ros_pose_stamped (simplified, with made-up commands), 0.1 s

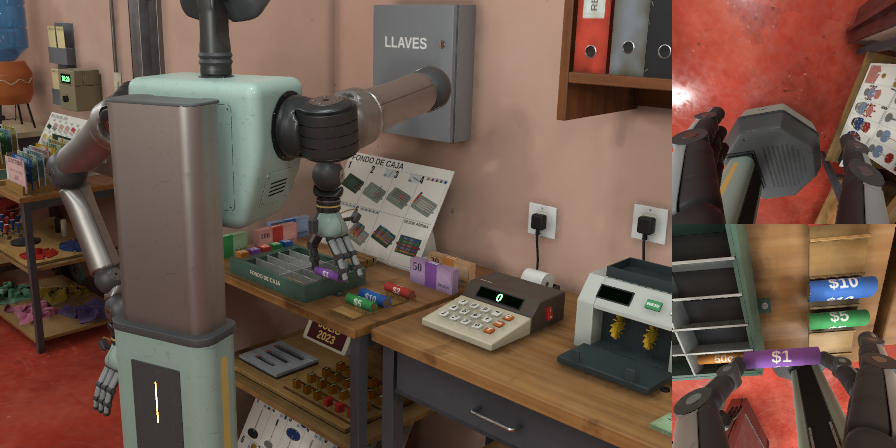R 413 -49 890, 0 -1 -100, -35 -94 1, 81, tips 0 -52 145, 23 87 141, 0 46 147, -23 84 142. L 134 371 573, 0 0 -100, 97 -25 0, 126, tips 0 76 145, 23 -74 147, 0 -74 147, -23 -74 147. Base. Camera -1241 -949 1518, 85 45 -26, 47 -88 0
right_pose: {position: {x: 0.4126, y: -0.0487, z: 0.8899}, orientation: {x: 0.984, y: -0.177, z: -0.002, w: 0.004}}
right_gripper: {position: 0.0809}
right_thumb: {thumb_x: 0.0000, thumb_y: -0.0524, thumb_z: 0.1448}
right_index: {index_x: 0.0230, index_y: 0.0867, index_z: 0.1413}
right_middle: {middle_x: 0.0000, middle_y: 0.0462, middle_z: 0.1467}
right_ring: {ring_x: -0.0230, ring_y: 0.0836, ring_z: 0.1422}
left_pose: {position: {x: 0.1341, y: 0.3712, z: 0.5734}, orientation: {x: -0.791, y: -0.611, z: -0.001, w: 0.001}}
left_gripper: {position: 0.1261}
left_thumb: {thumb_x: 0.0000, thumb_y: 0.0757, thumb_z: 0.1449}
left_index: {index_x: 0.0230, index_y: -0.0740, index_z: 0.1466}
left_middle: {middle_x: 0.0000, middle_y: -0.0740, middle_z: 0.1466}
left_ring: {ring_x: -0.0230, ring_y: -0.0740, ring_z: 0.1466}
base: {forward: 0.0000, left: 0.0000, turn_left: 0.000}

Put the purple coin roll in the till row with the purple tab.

right_pose: {position: {x: 0.4439, y: 0.0021, z: 0.8926}, orientation: {x: 0.984, y: -0.177, z: -0.001, w: 0.003}}
right_gripper: {position: 0.0662}
right_thumb: {thumb_x: 0.0000, thumb_y: -0.0219, thumb_z: 0.1418}
right_index: {index_x: 0.0230, index_y: 0.0847, index_z: 0.1426}
right_middle: {middle_x: 0.0000, middle_y: 0.0027, middle_z: 0.1357}
right_ring: {ring_x: -0.0230, ring_y: 0.0776, ring_z: 0.1447}
left_pose: {position: {x: 0.1343, y: 0.3715, z: 0.5731}, orientation: {x: -0.791, y: -0.611, z: 0.000, w: 0.001}}
